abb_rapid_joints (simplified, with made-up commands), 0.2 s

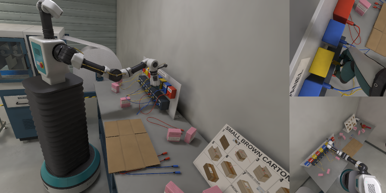R joints 54 30 53 12 -97 116, 584 -538 197, 57 28 -77, -47 -66 -59, 0, tips 17 37 105, 18 57 107, 6 44 66, -9 40 59, -20 38 54. Torso joints 435. Base. Camera -518 -1193 764, 72 51 -47, 61 -79 9
MoveAbsJ [54.3,30.3,52.9,12.0,-97.5,115.6], v10, fine, tool0;
g_MoveTo 0.0;
Set_thumb [16.8,36.8,105.1];
Set_index [18.5,57.3,107.5];
Set_middle [6.5,43.9,65.5];
Set_ring [-9.4,39.6,58.6];
Set_little [-20.3,38.3,54.1];
Set_torso [435.0];
Set_base [0.0,0.0,0.0];

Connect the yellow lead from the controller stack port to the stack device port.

MoveAbsJ [57.1,29.7,48.4,10.6,-95.1,114.3], v100, fine, tool0;
Set_thumb [21.7,61.4,87.6];
Set_index [24.8,31.9,87.9];
Set_middle [6.5,43.9,65.4];
Set_ring [-9.6,39.8,58.5];
Set_little [-19.6,38.2,54.5];
Set_base [0.2,0.1,0.0];
